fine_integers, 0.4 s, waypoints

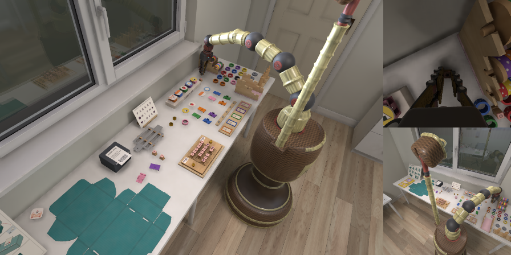R 864 -47 37, 13 -1 -99, -7 -100 0, 17. Base. Camera -306 1141 1085, 50 -48 -72, -64 -77 7
86427,-4748,3682,31284,-1149,2073,1739,0,0,0

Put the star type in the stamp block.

85657,-4109,6682,31241,-964,2082,1246,14,-41,-1
